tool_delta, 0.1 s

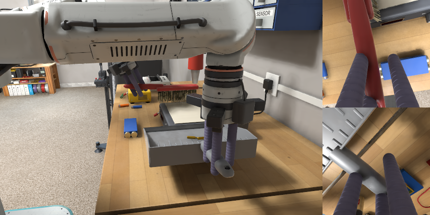R 106 251 373, 0 100 -3, 99 0 14, 34. L -81 228 803, 42 91 6, 14 0 -99, 34. Camera 357, 0 34 94, 100 1 0

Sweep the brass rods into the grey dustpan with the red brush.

R500500495500500500491 L503496501500501500491
